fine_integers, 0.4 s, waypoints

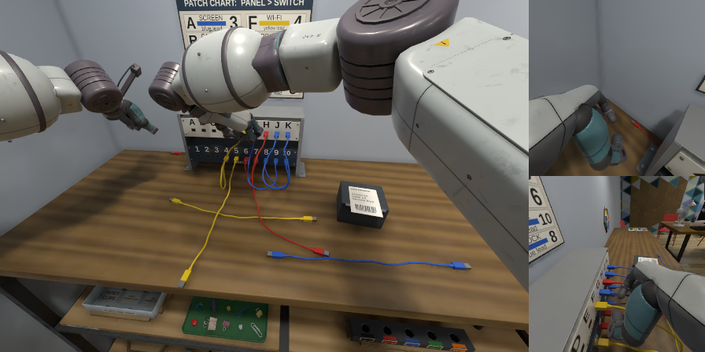R 901 5 176, 51 -19 -84, -35 -94 0, 14, tips 24 35 133, 26 82 136, 9 54 93. L 978 320 185, 42 -37 -83, -65 -76 0, 14, tips 24 -34 133, 26 -82 135, 9 -54 93. Base. Head -5 34. Camera 263 -8 460, 83 -7 -56, -9 -100 0
90142,520,17634,28787,-5237,8434,1351,2401,3456,13305,2557,8244,13558,854,5449,9292,97804,31958,18543,26488,-9760,8067,1376,2418,-3414,13344,2580,-8244,13504,875,-5418,9305,0,0,0,-860,5924

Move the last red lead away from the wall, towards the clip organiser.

87671,555,22540,28998,-4632,8518,1324,2390,3513,13306,2519,8169,13542,829,5453,9331,97777,31957,18568,26490,-9760,8070,1417,2412,-3389,13285,2578,-8239,13509,877,-5460,9344,7,1,0,-850,5922
